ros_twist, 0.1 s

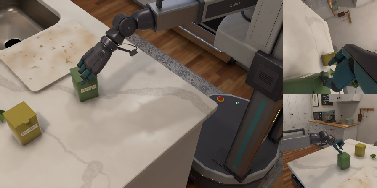R 263 769 131, 40 37 -84, -46 87 17, 15, tips 12 24 121, 15 72 123, 7 37 87, -9 31 79, -18 32 70. Camera -459 1223 991, 47 -47 -75, -70 -72 2

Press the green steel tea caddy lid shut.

twist: {linear: {x: 0.000, y: 0.000, z: 0.000}, angular: {x: 0.00, y: 0.00, z: 0.00}}
gripper: {position: 0.016}
thumb: {thumb_x: 0.010, thumb_y: -0.003, thumb_z: 0.000}
index: {index_x: 0.000, index_y: 0.000, index_z: 0.000}
middle: {middle_x: 0.000, middle_y: 0.000, middle_z: 0.000}
ring: {ring_x: 0.000, ring_y: 0.000, ring_z: 0.000}
little: {little_x: 0.000, little_y: 0.000, little_z: 0.000}
